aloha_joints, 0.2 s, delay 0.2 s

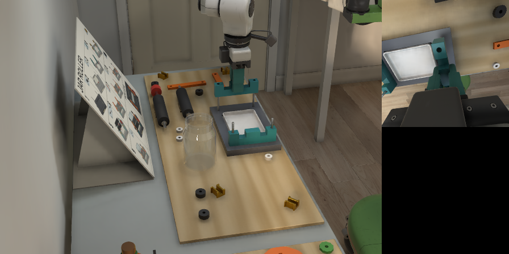R joints 62 91 -91 124 -90 89 -123, 668 -6 100, 0 0 -100, 9 -100 0, 17. Torso joints 326. Base. Camera 884 1283 796, -6 -84 -54, -100 8 -3
[1.076, 1.589, -1.590, 2.161, -1.566, 1.549, -2.143, 0.18, 0.326, 0.000, 0.000, 0.000]

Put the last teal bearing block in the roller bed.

[1.076, 1.521, -1.664, 2.156, -1.664, 1.524, -2.143, 0.09, 0.326, 0.000, 0.000, 0.000]
